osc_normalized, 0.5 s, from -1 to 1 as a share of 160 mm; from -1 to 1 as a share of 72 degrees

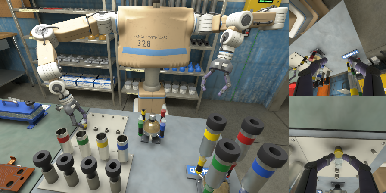R 322 -388 785, 6 34 -94, -99 17 0, 17, tips 0 -15 145, 0 19 146. L 343 248 1001, 27 -22 -94, 65 76 0, 54, tips 0 36 146, 0 -35 147. Base. Camera 950 -104 1357, -84 5 -54, 4 100 3

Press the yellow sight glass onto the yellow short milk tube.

[-0.007, 0.204, 0.455, 0.000, 0.000, 0.000, 0.98, 0.000, 0.064, -0.056, 0.000, -0.075, -0.096, -0.002, -0.002, 0.001, 0.000, 0.000, 0.000, 0.14, 0.000, 0.000, 0.000, 0.000, 0.000, 0.000, 0.000, 0.000, 0.000]
